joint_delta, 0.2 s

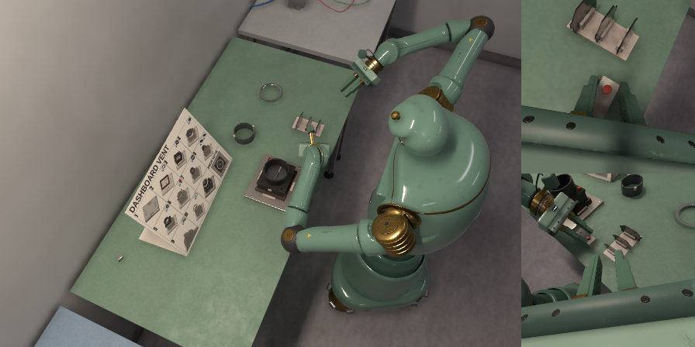R joints 53 114 -55 138 -46 30 -63, 376 -295 176, 51 64 -57, 78 -63 -1, 20. L joints 67 17 -77 111 -151 72 -2, 425 -113 37, 23 -66 -72, -94 -33 0, 30. Torso joints 295. Base. Camera 201 756 1406, 23 -43 -87, -91 -40 -4

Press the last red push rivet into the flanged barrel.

R501500499500500500499500 L498501500500498498501500 B500500500
